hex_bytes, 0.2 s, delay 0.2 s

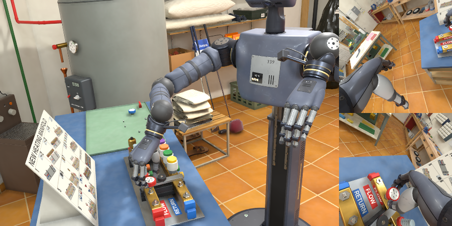R -109 573 862, 0 100 0, -65 0 -76, 33, tips 15 21 124, 24 69 125, 6 69 125, -10 43 56, -22 42 51. L 291 375 738, 0 100 0, 70 0 71, 96, tips 15 12 123, 21 -106 124, 4 -106 125, -13 -107 122, -28 -104 102. Base. Camera 682, -3 38 93, 100 8 0

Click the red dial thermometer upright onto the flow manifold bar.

8048068397FC8097F7CF8800800800800800800800800800800800800800800800800800800800800800000800800800800800800800800800800800800800800800800800800
